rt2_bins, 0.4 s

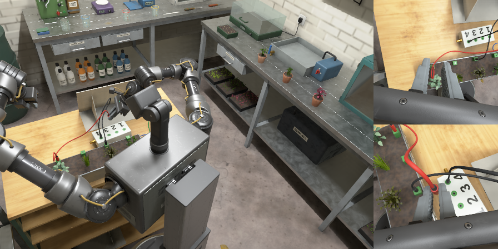R 527 -126 240, 38 54 -75, 86 -51 7, 11. L 610 183 443, 32 -31 -90, -65 -76 3, 20. Base. Camera -425 475 1257, 44 -57 -69, -75 -66 7

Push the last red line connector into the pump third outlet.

0 157 120 62 131 141 105 255 126 162 86 195 95 58 208 128 128 128
